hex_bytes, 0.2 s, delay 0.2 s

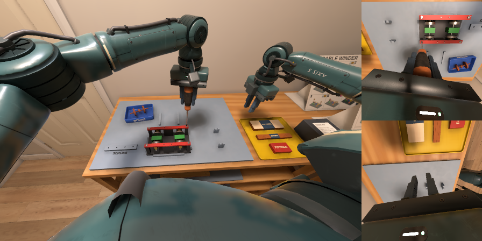R 297 341 397, 1 100 0, 23 -1 -97, 23. L 27 276 355, 0 100 0, -99 0 17, 29. Base. Head -18 47. Camera 498, 0 73 68, 100 0 0

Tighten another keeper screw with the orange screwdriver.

800800800800800800CA78057FD7F57EE80331DFFF800800800800800
